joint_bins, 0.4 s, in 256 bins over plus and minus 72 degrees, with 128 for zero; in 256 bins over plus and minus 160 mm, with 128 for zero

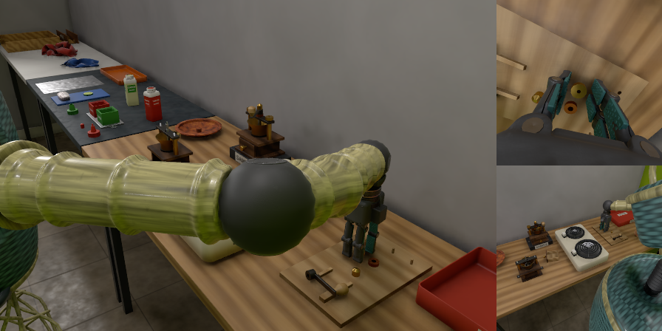R joints 107 64 58 91 97 73 -70, 761 -521 34, 1 0 -100, 100 7 1, 39. Torso joints 631. Base. Camera 22 -1004 667, 57 69 -44, 77 -64 -1

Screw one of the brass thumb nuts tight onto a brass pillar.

128 128 128 128 128 128 128 0 128 128 128 128
